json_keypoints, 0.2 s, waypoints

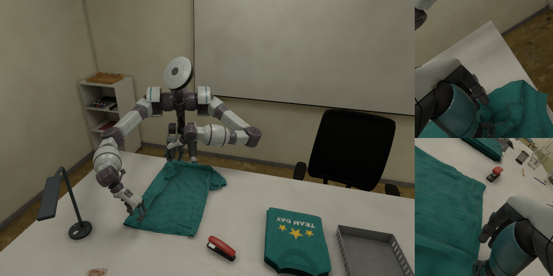R 994 -207 81, 0 0 -100, 47 88 0, 35, tips 21 31 153, 30 85 154, 6 86 154. L 504 -28 90, 1 1 -100, 21 98 1, 34, tips 22 -31 153, 30 -85 155, 6 -86 155. Base. Camera 1942 80 1051, -87 7 -49, 7 100 1
{"right": {"points": [994.0, -206.4, 200.9, 981.7, -231.0, 81.0, 1007.2, -182.7, 80.9], "thumb": [21.3, 30.6, 153.4], "index": [29.8, 85.4, 154.4], "middle": [5.5, 85.5, 154.5]}, "left": {"points": [502.6, -29.2, 210.0, 509.3, -1.4, 90.3, 497.8, -54.6, 89.7], "thumb": [21.6, -30.8, 152.9], "index": [29.9, -85.5, 154.6], "middle": [5.8, -85.7, 154.8]}, "base": [0.0, 0.0, 0.000]}

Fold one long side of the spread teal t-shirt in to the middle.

{"right": {"points": [992.4, -207.8, 221.9, 978.8, -232.7, 101.8, 1006.2, -181.8, 102.1], "thumb": [21.4, 29.2, 153.4], "index": [29.8, 86.8, 154.4], "middle": [5.5, 86.9, 154.5]}, "left": {"points": [503.9, -25.8, 229.0, 510.7, 3.7, 109.3, 498.5, -52.8, 108.7], "thumb": [21.7, -29.5, 152.9], "index": [29.9, -86.7, 154.6], "middle": [5.8, -86.9, 154.8]}, "base": [0.0, 0.2, 0.000]}
